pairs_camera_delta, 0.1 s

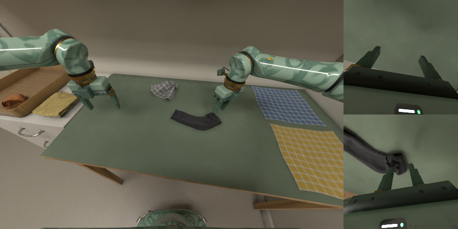R 215 -26 521, -9 67 74, 88 -30 38, 40. L -273 -34 461, 1 65 76, 100 -3 1, 100. Base. Head 0 50. Camera 1253, 0 -64 -77

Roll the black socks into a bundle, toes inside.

R: position x=+0 y=+4 z=+3 rotation rx=-1.0 ry=-0.8 rz=+0.6 | L: position x=+0 y=+0 z=+0 rotation rx=+0.1 ry=+0.1 rz=+0.1 | base forward=+0 left=+0 turn_left=+0.0
